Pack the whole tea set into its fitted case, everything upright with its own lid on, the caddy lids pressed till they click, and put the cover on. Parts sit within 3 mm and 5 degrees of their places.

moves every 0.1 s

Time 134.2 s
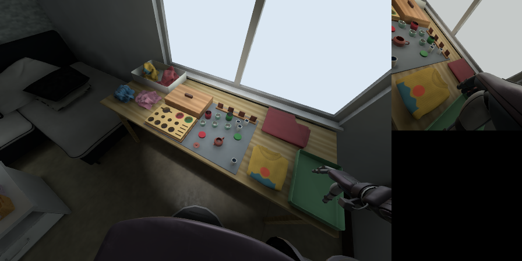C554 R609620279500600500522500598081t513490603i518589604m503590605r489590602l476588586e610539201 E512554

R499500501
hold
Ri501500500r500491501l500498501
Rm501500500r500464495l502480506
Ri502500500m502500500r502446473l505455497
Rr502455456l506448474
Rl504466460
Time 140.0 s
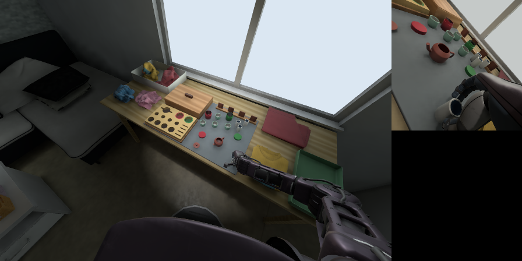C554 R555679326501600500520499598035t513516604i520563605m505563605r492534556l482533550e590599262 E512554

Rt500504500i500495500m500496500
Rt500504500i500495500m500496500
Ri500495500m500496500
Rt500504500i500495500m500496500
Rt500504500i500495500m500496500
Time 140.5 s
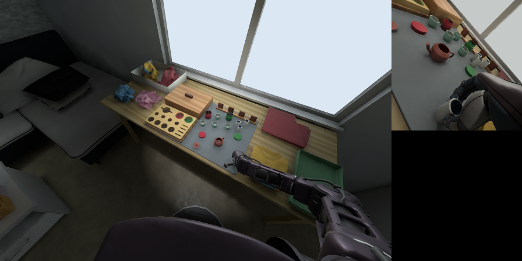C554 R555679326501600500520499598025t513520605i520557605m505558605r492534556l482533550e590599262 E512554

Rt500499500i500495500m500496500
Rt500503499i500499499m500499499r500500499
Rt501510498i499497499m500498499r500500498l500500498
Rt502517496i499496498m500496498r500500497
R499497499i499494498m500495498
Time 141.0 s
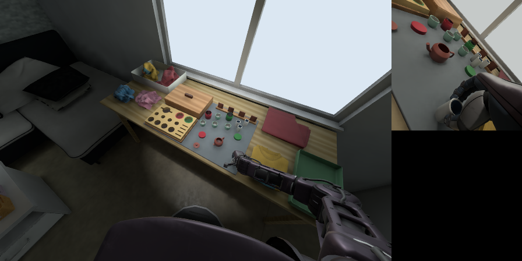C554 R555679326501600500520499598023t513522604i520556605m505558605r492534554l482533549e590599262 E512554

R499490500499500501500t501515496i499492498m500493498r500500498l500500498
R499480500t501514496r500500498
R499468500r500500498l501500498
R498464500r500500498l501501498e514482501
R499471500e512484502
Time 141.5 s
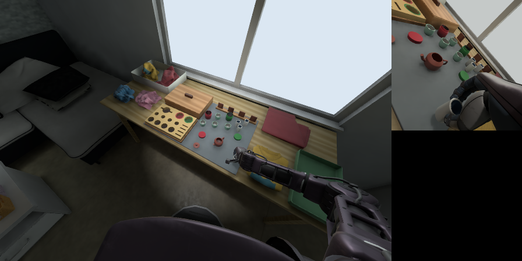C554 R555667326500600500520500598022t513522604i520556605m505557605r492534551l483534546e595594261 E512554

R499481500r500500498l500500498
hold
R499497500r500500498l500500498
hold
hold
Rr500501499l500501499 B502500502
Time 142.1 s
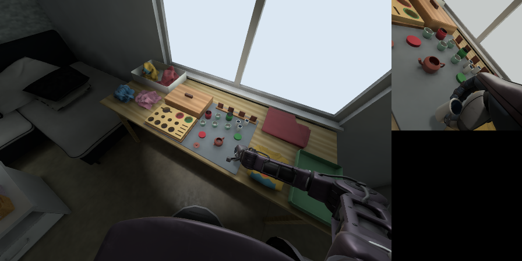C554 R555663326500600500520501598022t513522604i520556605m505557605r492534549l482534544e596591262 E512554

B507502510
B514505522
B523509534
Rt500514496r500501499 B531511545
B537514555
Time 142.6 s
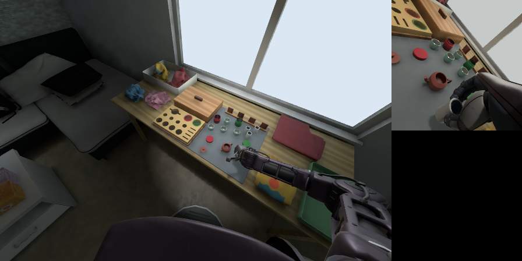C554 R555663327500600500520500598022t513522604i520556605m505557605r492535548l482535543e596591263 E512554

B541516562
B546518569
B549519574
B551520577
B550520576
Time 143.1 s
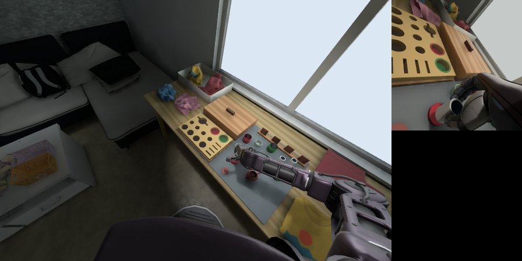C554 R555663326500600499520501598022t512522604i520556605m505558605r492535547l482535543e596591262 E512554

B550521575
B548520572
B544517567
B539515560
B534513551
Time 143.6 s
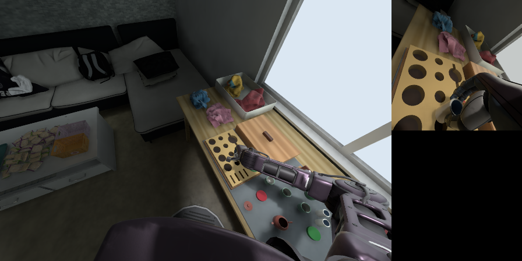C554 R555663326500600499520501598022t512522604i520556605m505558605r492535547l482535543e596591261 E512554

Rt502514496m500492497r499501500 B527510539
B520507530
B511503517
hold
hold
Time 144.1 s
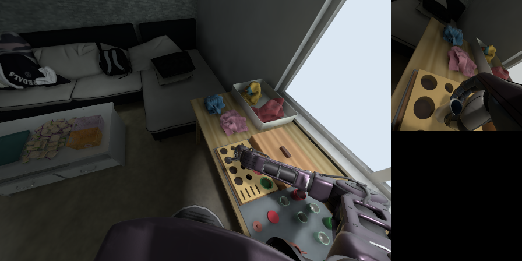C554 R555663326500600499520501598022t513522604i520556605m506557605r491536547l482535543e597591260 E512554

hold
hold
hold
E496500
E476502
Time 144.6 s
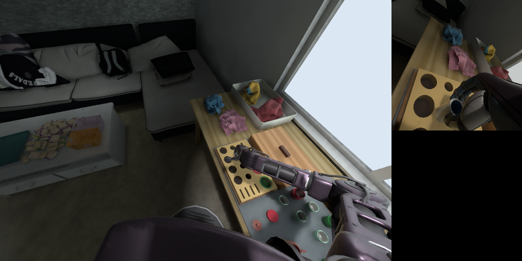C554 R555663327500600499520501598022t513522604i520556605m506557605r491536547l482535543e596591262 E512554

E445505
E414508
E396510
E399510
E423508
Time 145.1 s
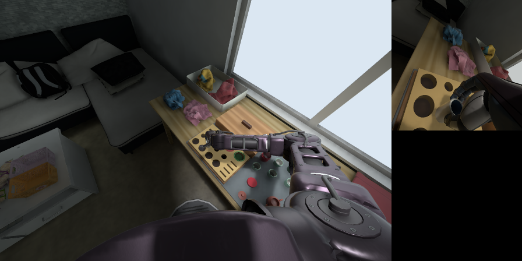C556 R512663342500600499479501598022t513522604i520556605m506557605r491536547l482535543e576590300 E488556

hold
hold
hold
hold
R500500499
hold
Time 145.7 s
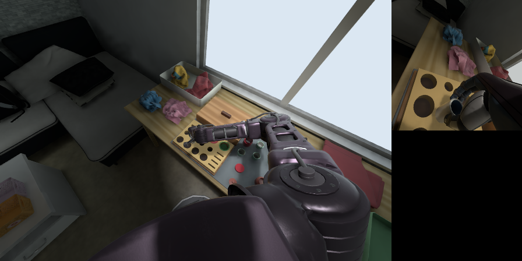C557 R496663343500600499464501593022t513522604i520556605m506557605r491536547l482535543e565590311 E479557

hold
R503498497500501500500
R509496495501502500500
R519496492501505500500
R529497488500507500500
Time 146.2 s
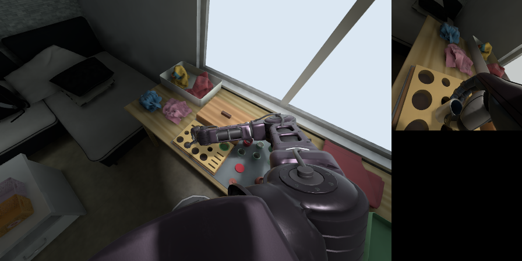C557 R501661340500600500468500595022t513522604i520556605m506557605r491536547l482535543e569589309 E479557

R539500485500509500500
R543502484500510500500
R539506485500509500500
R532509487500508500500
R519511492
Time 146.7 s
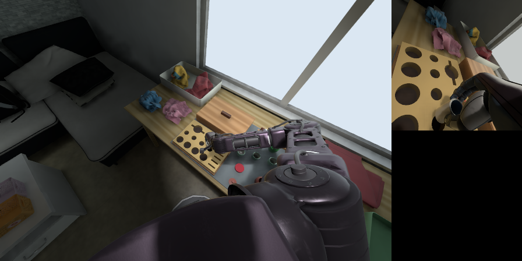C557 R519664334499600500482500598022t513522604i520556605m506557605r491536547l482535543e581587302 E479557

R509511496500502499500e502501498
R502507499
hold
hold
hold
R500501499
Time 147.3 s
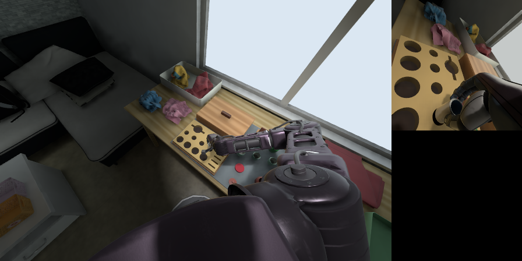C557 R520666333500600500483500599022t513522604i520556605m506557605r491536547l482535543e582587301 E479557

R500502499501500500500
R501504499
R500504500501500499500
R500505500
R499505499
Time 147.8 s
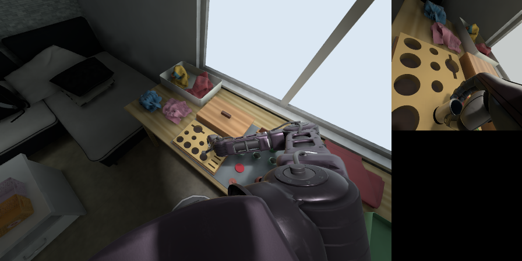C557 R521669333501600501483499599022t513522604i520556605m506557605r491536547l482535543e581588300 E479557

R499506499
R499505499
R499505499
R499505500
R499506500
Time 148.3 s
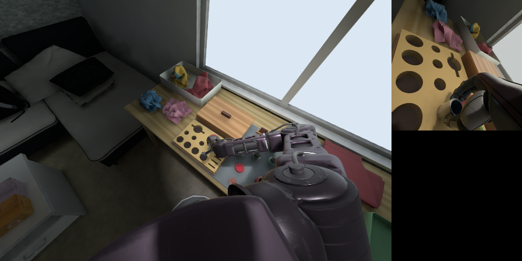C557 R521671333501600501483499599022t513522604i520556605m506557605r491536547l482535543e580590300 E479557

R499505500
R500505499
R500505499
R499504499
hold
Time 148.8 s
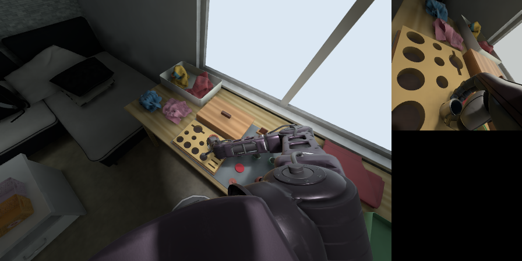C557 R521674333501600501483499599022t513522604i520556605m506557605r491536547l482535543e580591300 E479557

hold
R500500500
hold
Rt502511498i500495499m499494498
R499500499t500504500i500498500m500498500
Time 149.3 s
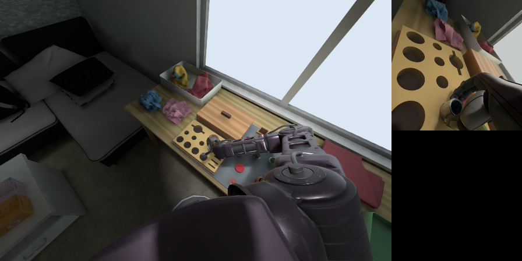C557 R521674333501600501483499599023t513521604i520556605m505557605r491536547l482535543e580592300 E479557

R499499499t500499500i500501500m500501500
Rt500497500i499503500m501503500
Rt500495500i500505500m500505500
Rt500490500i500511500m500511500r500500501l500500502
R499498499t500492500i500509500m500508500r500498505l500499503
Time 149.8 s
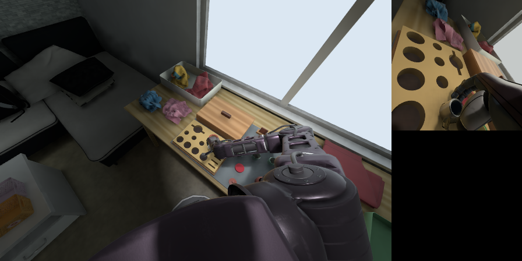C557 R521674333501600501483499599038t513514605i520564606m506565605r491536548l482535544e580592300 E479557

R499494499500500501500r500499504l501498505
R500488500499501501500r501497504l500499503
R505482499499502501500r500498503l500500503
R513479498500504500500r500499503l500500502
R527483496500507500500
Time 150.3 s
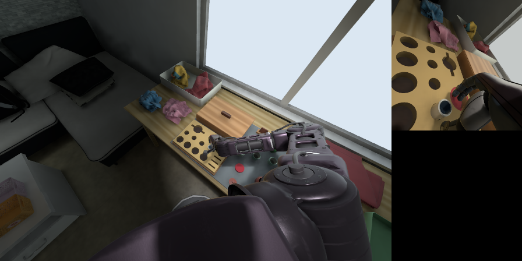C557 R524667333500600501487499599045t513511605i520568605m506568605r492533554l482533549e584588299 E479557

R540491494500511500500e524479489
R550495492500514500500r500501501l500500501e526477486
R554496492500515500500e526476484
R556496491500516500500e525476483
R556496492500516500500e522475484
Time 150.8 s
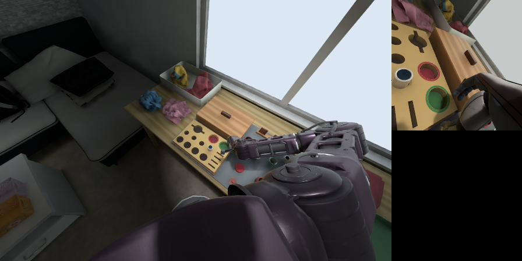C557 R550664329499600500511500599045t513510605i520568605m506568605r492534555l482533550e595577292 E479557

R555497492500516500500
R555497492500516500500
R556498492500515499500
R556498492500515499500
R556499492500516499500
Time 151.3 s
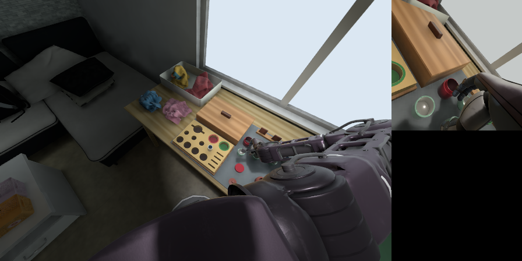C557 R578663325500600501537500593045t513510605i520568605m506568605r492534555l482533550e603565285 E479557

R555499492500516500500
R556500492500516500500
R556500492500516500500
R556501492500516499500
R556502492500516499500
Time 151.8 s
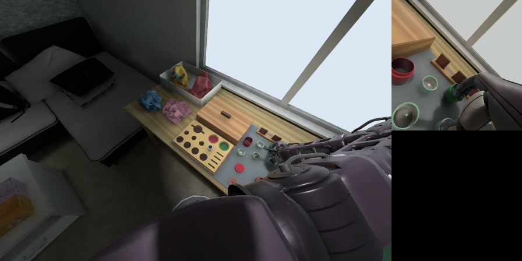C557 R606664321500600501561499579045t513510605i520568605m506568605r492534555l482533550e606558282 E479557

R554504492500515500500
R553505492499515500500
R544510494499512499500
R534514495500510499500
R518516498
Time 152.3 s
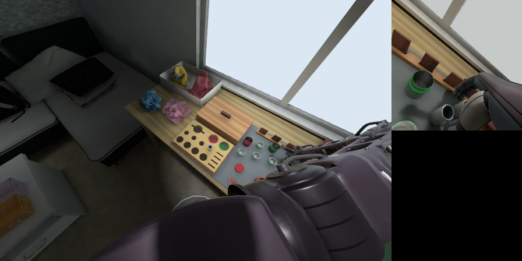C557 R628669317500600500577500564045t513510605i520568605m506568605r492534555l482533550e606561281 E479557

R507514499
R500509499
R498503500500501500500
hold
hold
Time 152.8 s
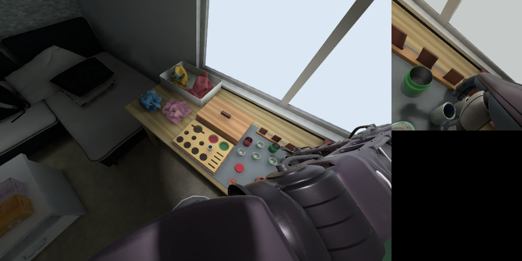C557 R629672317500600500577500563045t513510605i520568605m506568605r492534555l482533550e605565282 E479557

hold
R499501500
R500503499500500499500
R501505499
R500505499
R500505500
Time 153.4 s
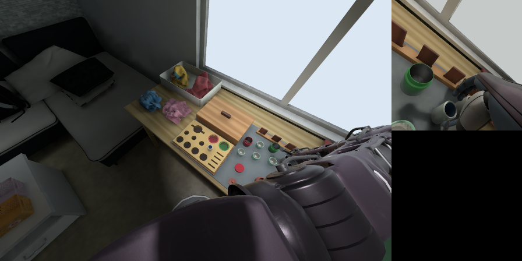C557 R630674317500600500577499563045t513510605i520568605m506568605r492534555l482533550e604567282 E479557

R499505500
R499506500
R499506500
R499506500
R499505499
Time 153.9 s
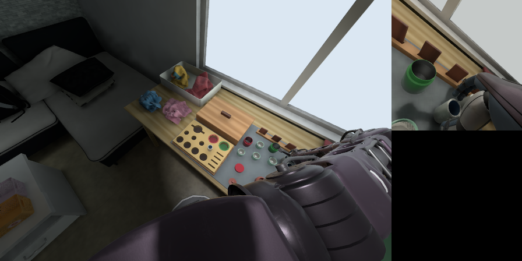C557 R630677317500600500577499563045t513510605i520568605m506568605r492534555l482533550e603570282 E479557

R499504499
hold
hold
hold
Rt500505500i500495500m500495500
hold
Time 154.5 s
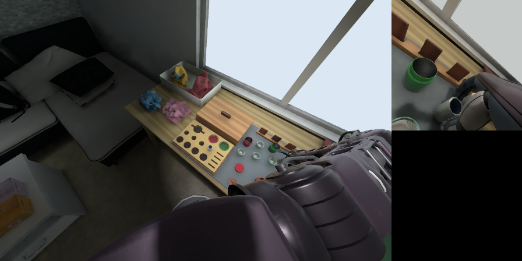C557 R630678317500600500577499563041t513512605i520566605m506566605r492534555l482533550e603571282 E479557

Rt500505500i500495500
Rt500504500i500495500m500495500
Rt500504500i500495500m500495500
Rt500504500i500495500
Rt499504500i500494500m500495500
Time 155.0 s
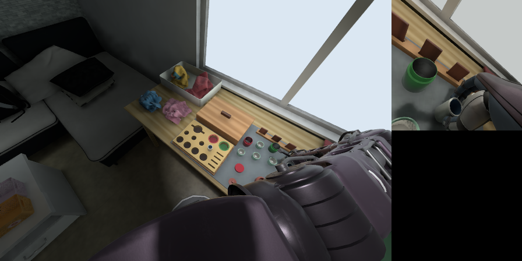C557 R630678317500600500577499563028t513518605i520558606m506559605r492534555l482533550e603571282 E479557

Rt499505500i500494500m500495500
Rt499500500i500499500
Rt500503499i500498499m499500500
Rt501509498i499495499m499498499r500500499
Rt502514497i499493498m500496498r500500497l501500498
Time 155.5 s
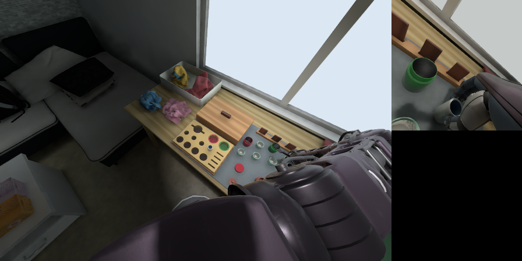C557 R630678317500600500577499563024t512520604i520556606m505556605r492534555l482533550e603571282 E479557

R499497500t501512497
R499492500499499500500t501512497i499492498m500495498
R499483500r500500498l501500498
R499471499r500500498
R497464500t501512497r500500498l500500498
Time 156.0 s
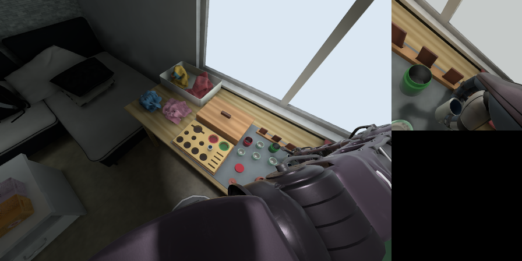C557 R630670317500600500577500564023t512521604i520556606m505556605r492534551l483533547e605565282 E479557

R491467502t502513497m500494498r500500498l500500498
R481475505500498500500t502514497i499491498r500500498
R466485509500496500500r500500498l500500498
R454492512500495500500t501515496r500501498
R446495514500494500500i498491497m500494498l500501498
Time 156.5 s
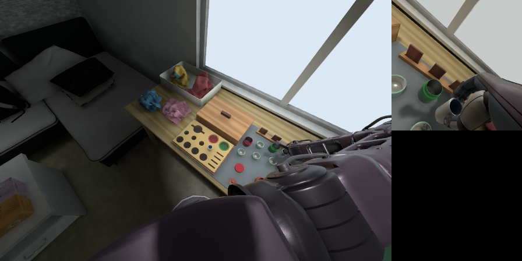C557 R615661321501600500573500568023t512521604i521555606m505556605r492534548l482533544e607555281 E479557

R443496515500494500500
R442496515500493500500r500501499
R442496515500493501500
R442495515500493501500
R442496515500494500500e490519514
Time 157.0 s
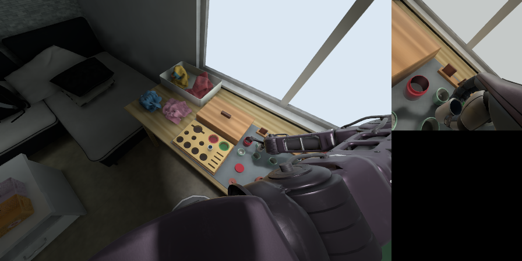C557 R587659328500600500565500576023t512521604i520555606m505556605r492535547l482534543e605561284 E479557

R443496515500494500500
R442495516500493500500
R442496514500493500500
R443497514500493500500
R442499515500493500500
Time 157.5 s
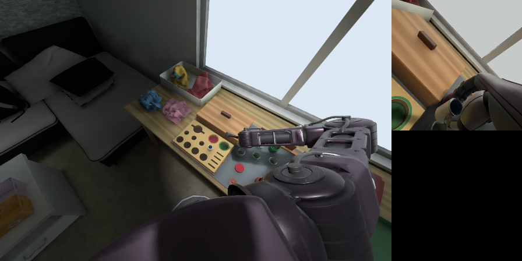C557 R559657336501600500556500583023t512521604i520555606m505556605r492535547l482534543e597572292 E479557

R442502515500494500500
R442503515500494501500
R442504514500494501500e463517528
R443504514500493500500e456503538
R443503515501493500500e452496540
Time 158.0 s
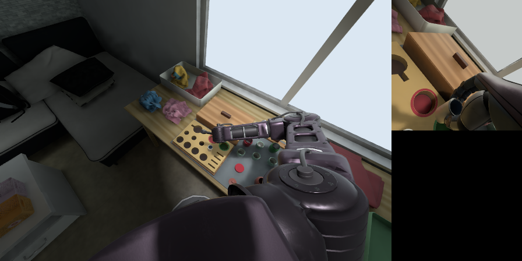C557 R531659344501600499546500589023t512521604i520555606m505556605r492535547l482534543e580583306 E479557

R444502515501494500500e452499533
R444503514500494500500e452503525
R443503514500493500500e449500523
R446504513500493500500t503515496r499501499l500501500e447493522
R455508511500495500500e451492517
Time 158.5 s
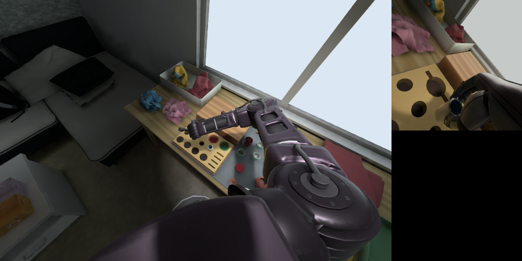C557 R504661351501600500536500593023t512521604i520555606m505556605r492536547l482535543e555582320 E479557

R467511508500497500500e462499508
R482514504e477506501
R493513501
R499508499
hold
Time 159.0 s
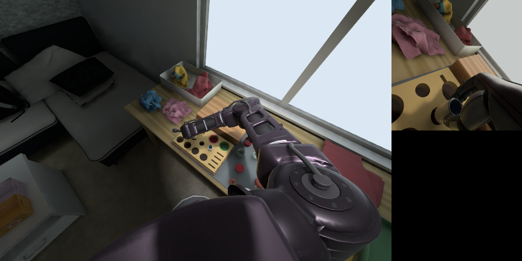C557 R498667353501600500535500594023t513521604i520555606m505555605r491536547l481535543e543583321 E479557

hold
hold
Rt501516496
hold
R500500498
hold
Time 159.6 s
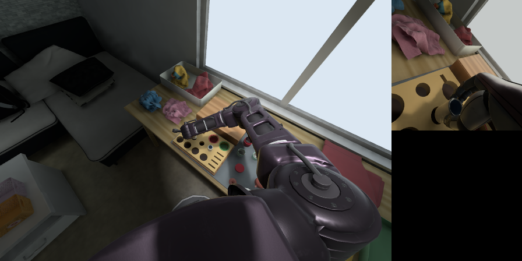C557 R498667353501600500535500594023t513521604i520555606m505556605r491536547l481535543e544583321 E479557

hold
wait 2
R500501499501499501500
R500503499501499502500
R500505499501500502500
R499505499
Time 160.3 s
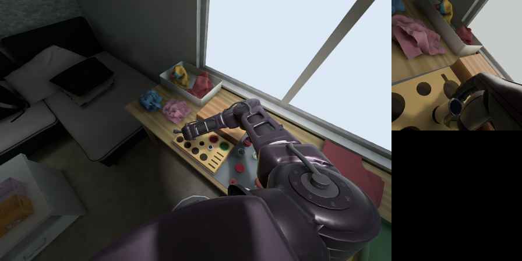C557 R498669353498600501534500594023t513521604i520555606m505556605r491536547l481535543e544584321 E479557

R499505499
R499505499
R500505499
R500505499
R499504499t500515496
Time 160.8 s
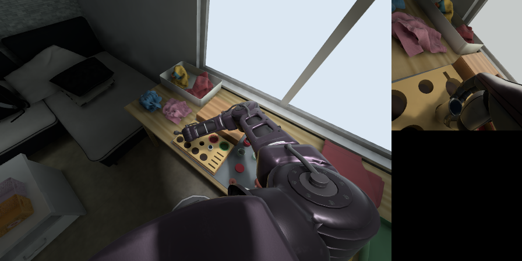C557 R498672353498600501534500594023t513521604i520555606m505556605r491536547l481535543e543586320 E479557

R499504499
R499504499
R500505499
R500505499
R500504499
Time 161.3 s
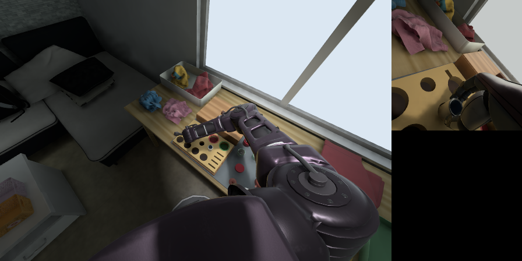C557 R498674353498600501534500594022t511521604i520555605m505556605r491536547l481535543e543588319 E479557

R499502499
hold
hold
hold
R499500499t503515496e503506496
Re509515489
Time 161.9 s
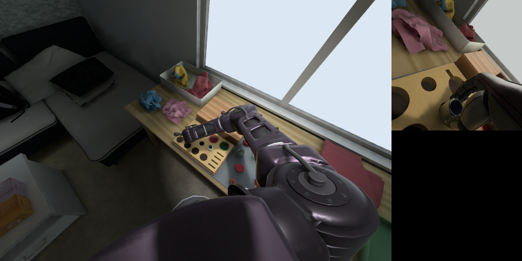C557 R498675353498600501534500594022t511521604i520555605m505556605r491536547l481535543e543589318 E479557

Re513522484
Re513525480
Re511526479
Re508526477
Re505525476
